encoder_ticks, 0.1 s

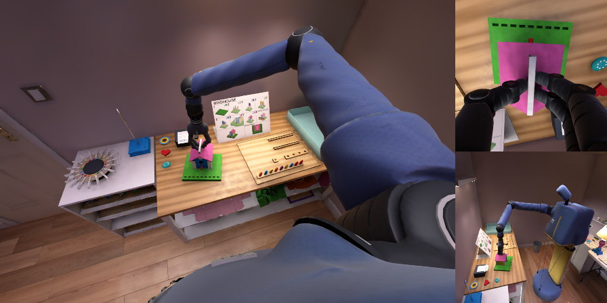R joints 93 29 -113 95 -66 1 89, 785 -126 189, 1 3 -100, 39 92 3, 8, tips 0 -16 177, 15 14 178, -15 15 178. Torso joints 856. Base. Head -22 50. Camera 129 -34 907, 59 -24 -77, -37 -93 0
3104,2376,757,3129,1295,2054,3062,8,0,-16,177,15,14,178,-15,15,178,856,0,0,2048,1799,2616

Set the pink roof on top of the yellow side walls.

3104,2376,757,3129,1296,2054,3062,14,0,-20,177,15,18,178,-15,19,178,856,0,0,2048,1799,2616
